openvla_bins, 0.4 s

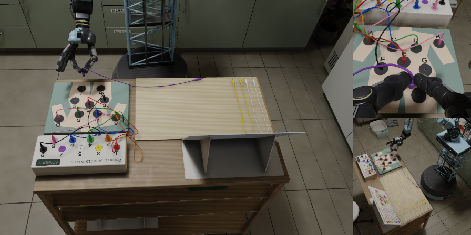R -420 -220 1409, -3 99 12, -100 -2 -9, 1, tips 0 -13 175, 30 94 176, 0 11 178, -30 97 176. Base. Camera 1970, 6 -60 -80

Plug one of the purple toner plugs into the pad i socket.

108 147 146 126 128 127 0 128 128 128 128 128 128 128 128 128 128 128 128 128 128 128
